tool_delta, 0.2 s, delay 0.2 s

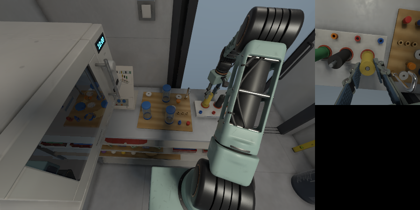R 338 620 557, 0 100 0, -95 0 -31, 36. Base. Camera 760, 0 79 61, 100 0 0

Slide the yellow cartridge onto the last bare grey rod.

R500500517500500500498 B500500500
